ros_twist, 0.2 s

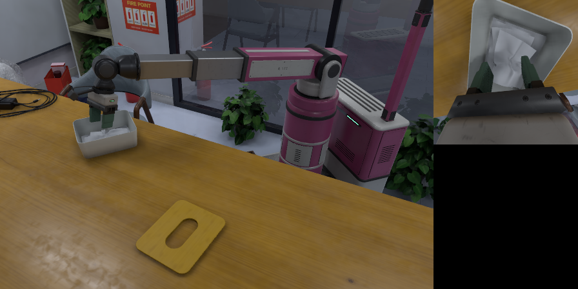R 852 132 874, 25 18 -95, 57 -82 -1, 55. Camera 777 1194 1491, -24 -77 -59, -95 30 0

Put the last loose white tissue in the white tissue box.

twist: {linear: {x: -0.065, y: -0.010, z: 0.204}, angular: {x: 0.00, y: 0.00, z: 0.00}}
gripper: {position: 0.078}
